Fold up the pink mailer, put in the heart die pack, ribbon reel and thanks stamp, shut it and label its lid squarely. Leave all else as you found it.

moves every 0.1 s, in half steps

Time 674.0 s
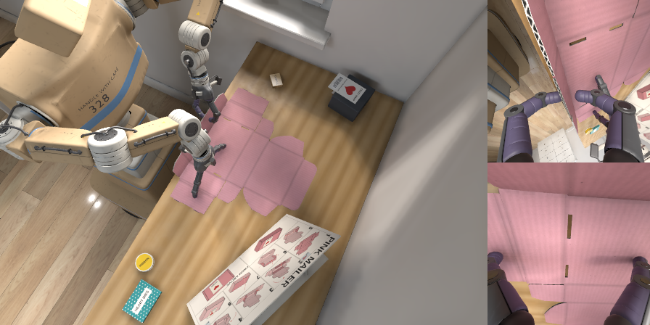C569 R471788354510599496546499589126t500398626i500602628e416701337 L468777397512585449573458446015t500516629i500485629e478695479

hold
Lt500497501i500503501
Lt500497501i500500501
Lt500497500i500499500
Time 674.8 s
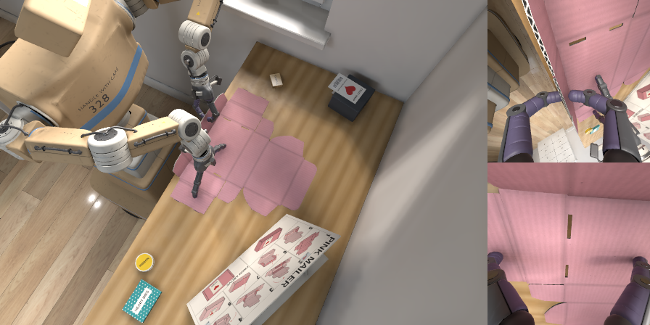C569 R471788354510599496546499589126t500398626i500602628e416701337 L468777397512585449573458446005t500507630i500486630e478695479

Lt500500499i500503499
Lt500497497i500509496
Lt500499500i500505500
Lt500499500i500503499
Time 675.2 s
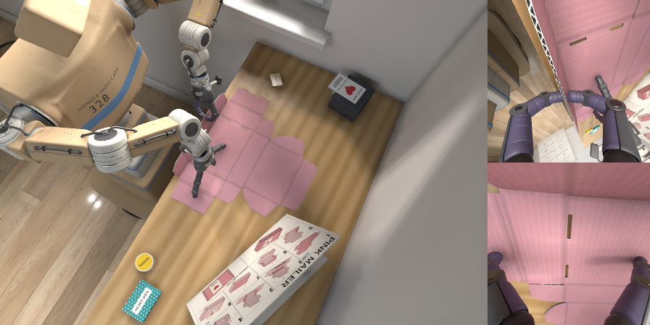C569 R471788354510599496546499589126t500398626i500602628e416701337 L468777397512585449573458446000t500506629i500489630e478695479

Lt500496498i500507496
Lt500492494i500512491
Lt500493495i500512492
Lt500492495i500513492
Rt500502501
hold
Li500514492
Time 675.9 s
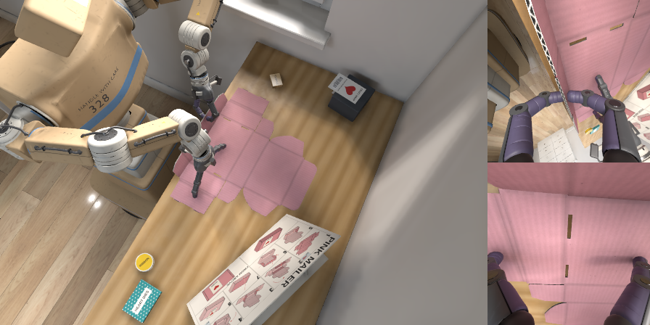C569 R471788354510599496546499589126t500399626i500602628e416701337 L468777397512585449573458446000t500505629i500489630e478695479

R486510502498496502500t500501501 L492496501
R475510506 L479496506
R461510511i500497503 L465498508500498500500
R453510510498494502500e492492477 L457496508
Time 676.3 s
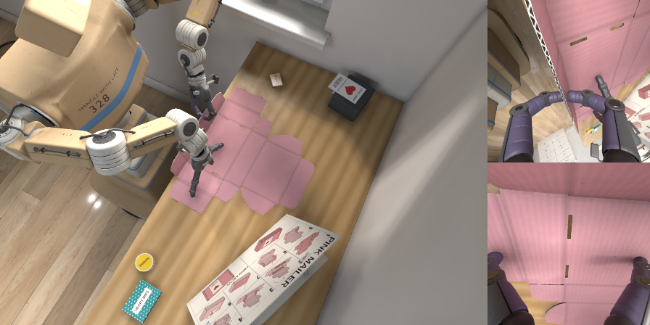C569 R468788355510599496545499589126t500398626i500603628e415700335 L465777398512585449574458447000t500504629i500489630e478695478

R450510505 L453496500
R448508493i500495504 L454496490
R448508483 L453498478500498498500
R451510474i500494505 L456498471
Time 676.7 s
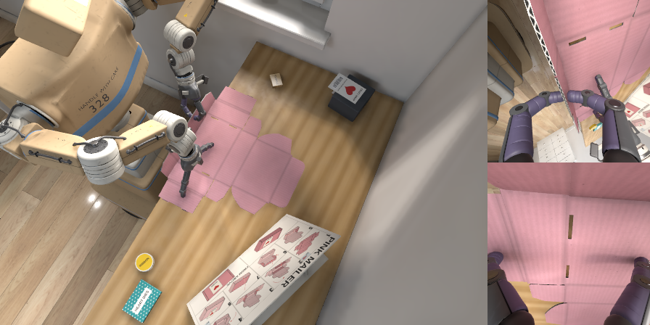C569 R460788353510599495544500590126t500399626i500604627e412697328 L456777397513585449574458448000t500505629i500489630e477692470

R452510470 L458498467500500500500
R455510465t500501501i500494505 L461498462
R461510464 L467498461
R467510465i500493505 L473498464
